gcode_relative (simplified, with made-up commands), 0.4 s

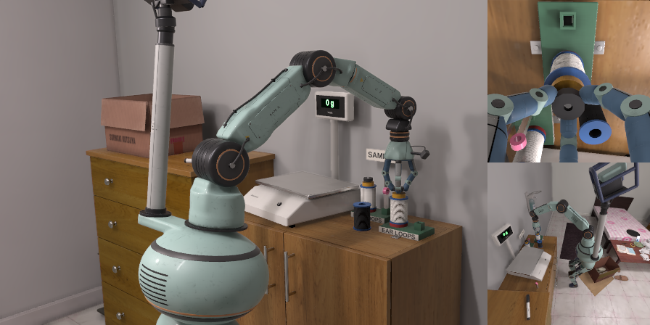R 577 -135 944, -1 0 -100, -88 48 1, 27, tips 0 -22 147, 18 10 146, -18 11 147. Base. Camera -1002 -1201 1405, 65 74 -19, 75 -67 -4

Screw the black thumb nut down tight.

G91 G1 X0.1 Y0.0 Z0.2 A-0.4 B-0.1 C-46.6 S11.5
M100 (thumb) 0.0 2.5 -1.2
M100 (index) -2.7 -1.2 -1.7
M100 (middle) 2.6 -1.6 -1.7
